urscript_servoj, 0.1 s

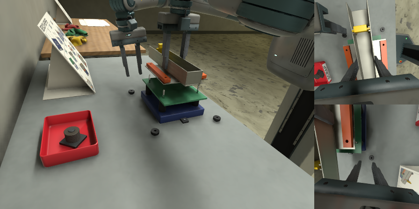R joints 98 23 -101 72 -75 91 -47, 690 -151 895, -15 -1 -99, 98 9 -15, 41. L joints 98 10 -85 95 98 -95 9, 556 -48 964, 0 0 -100, -97 -23 0, 56. Torso joints 613. Base. Camera 736 568 1175, -18 -84 -51, -98 17 7
servoj([1.7097, 0.3981, -1.7598, 1.2535, -1.3053, 1.5911, -0.8287]) # right
rq_move(174) # right
servoj([1.7075, 0.1797, -1.4847, 1.6665, 1.7103, -1.6649, 0.1631]) # left
rq_move(144) # left
set_torso([0.613])
set_base([0.000, 0.000, 0.0000])

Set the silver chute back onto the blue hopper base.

servoj([1.7115, 0.4278, -1.7621, 1.3803, -1.4209, 1.4670, -0.8777]) # right
servoj([1.6881, 0.1824, -1.5027, 1.6764, 1.6896, -1.6445, 0.1660]) # left
rq_move(176) # left
set_base([0.000, 0.000, 0.0002])
